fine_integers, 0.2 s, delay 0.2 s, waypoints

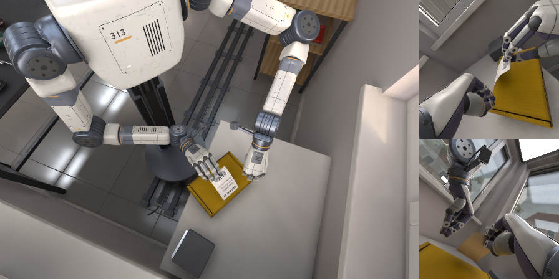R 462 25 169, 91 9 -41, 41 4 91, 0, tips 15 41 124, 21 53 126, 4 52 126, -13 49 121, -28 49 109. L 510 128 133, 2 -3 -100, -65 76 -4, 0, tips 15 -42 124, 21 -52 126, 4 -50 125, -13 -50 122, -28 -53 109. Base. Camera 609 -113 923, -33 23 -91, 57 82 0
46162,2491,16880,14481,16024,10344,0,1546,4099,12405,2135,5250,12578,365,5220,12584,-1309,4854,12110,-2787,4854,10899,50970,12808,13325,-10877,29338,-519,0,1475,-4161,12371,2137,-5185,12551,385,-4962,12523,-1286,-5045,12168,-2786,-5294,10932,0,0,0

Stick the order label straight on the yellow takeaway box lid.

45875,3062,16718,14526,16080,10296,0,1717,4864,12144,2082,4757,12402,388,4950,12469,-1315,4870,12118,-2779,4851,10899,50984,12705,13306,-11107,29297,-528,0,1505,-4623,12321,2071,-4889,12440,397,-4836,12449,-1287,-5038,12169,-2782,-5343,10930,-4,13,0
